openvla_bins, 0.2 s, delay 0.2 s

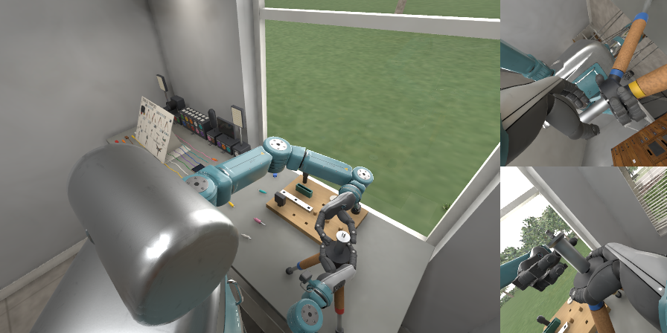R 247 229 680, 9 -58 81, 100 3 -9, 35, tips 16 21 123, 24 74 124, 6 68 124. L 240 195 622, -2 70 -71, 100 -3 -5, 50, tips 15 -14 124, 24 -79 125, 6 -79 125. Base. Camera 863, -6 -76 -65

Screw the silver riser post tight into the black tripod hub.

128 128 128 128 128 128 53 128 128 128 128 128 128 128 128 128 128 114 133 129 118 129 139 128 128 128 128 128 128 128 128 128 128 128 128
